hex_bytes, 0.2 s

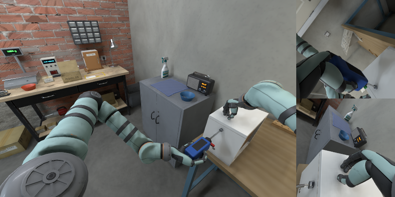R 363 362 420, 0 100 2, 14 -2 99, 14, tips 13 27 103, 20 55 105, 5 52 104. L 185 416 285, 86 0 52, -52 0 86, 37, tips 13 -12 104, 18 -61 106, 3 -61 105. Base. Head 38 29. Camera 593, -2 52 85, 100 3 0

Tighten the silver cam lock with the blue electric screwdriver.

800800800800800800DDD8008008008008008008008008007FD7FD82C800800800BA7800800800800800800800800800800800800800800
